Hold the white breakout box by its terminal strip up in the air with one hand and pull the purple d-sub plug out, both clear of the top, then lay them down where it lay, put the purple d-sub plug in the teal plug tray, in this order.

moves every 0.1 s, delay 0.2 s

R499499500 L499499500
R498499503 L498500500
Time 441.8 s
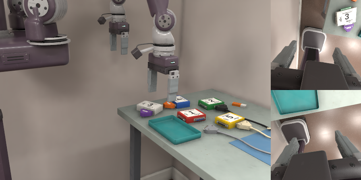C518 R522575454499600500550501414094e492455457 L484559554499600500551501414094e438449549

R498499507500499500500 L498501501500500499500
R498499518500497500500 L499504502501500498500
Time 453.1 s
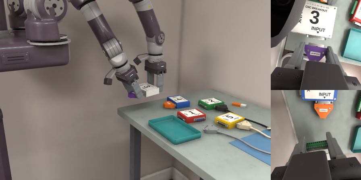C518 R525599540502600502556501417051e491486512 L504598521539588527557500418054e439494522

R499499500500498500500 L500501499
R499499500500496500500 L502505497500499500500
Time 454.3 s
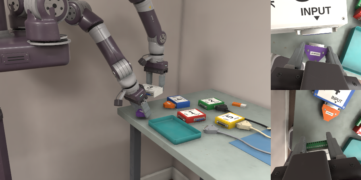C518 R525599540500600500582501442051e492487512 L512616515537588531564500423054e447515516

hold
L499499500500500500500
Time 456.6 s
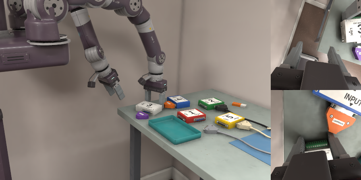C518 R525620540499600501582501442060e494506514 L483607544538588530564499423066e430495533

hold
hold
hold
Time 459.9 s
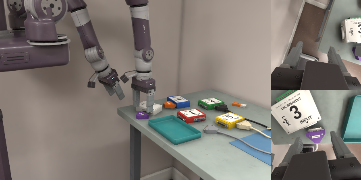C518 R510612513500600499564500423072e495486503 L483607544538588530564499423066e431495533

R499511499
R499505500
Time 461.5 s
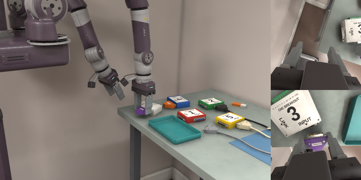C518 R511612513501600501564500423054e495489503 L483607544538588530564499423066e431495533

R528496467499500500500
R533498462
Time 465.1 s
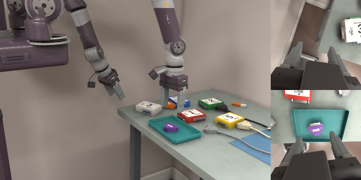C518 R536598484500600500564500423068e505479478 L483607544538588530564499423066e431495533

hold
hold
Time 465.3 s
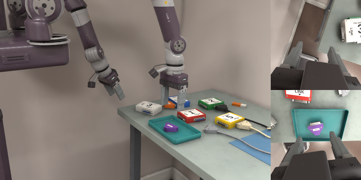C518 R536597484500600500564500423068e505478478 L483607544538588530564499423066e431495533

hold
hold
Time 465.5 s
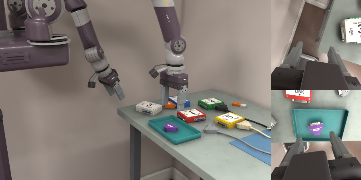C518 R536597484500600500564500423068e505478478 L483607544538588530564499423066e431495533

hold
hold
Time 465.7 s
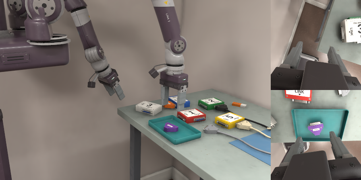C518 R536597484500600500564500423068e505478478 L483607544538588530564499423066e431495533

hold
hold
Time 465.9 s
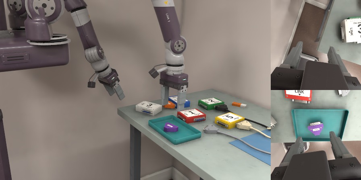C518 R536597484500600500564500423068e505478478 L483607544538588530564499423066e431495533

hold
hold
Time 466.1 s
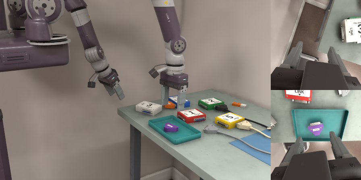C518 R536597484500600500564500423068e505478478 L483607544538588530564499423066e431495533

done
